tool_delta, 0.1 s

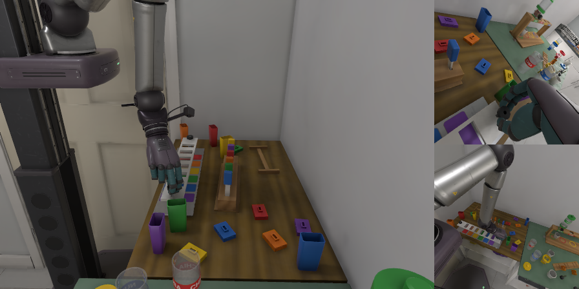R -116 407 616, 0 100 0, 42 0 -91, 17, tips 15 31 124, 24 63 125, 6 64 125, -10 42 56, -22 42 51. Camera 493, 0 42 91, 100 -1 0

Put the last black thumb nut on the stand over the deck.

R500500508500500500485t502516495i499492498m500491497r500500500l500500500
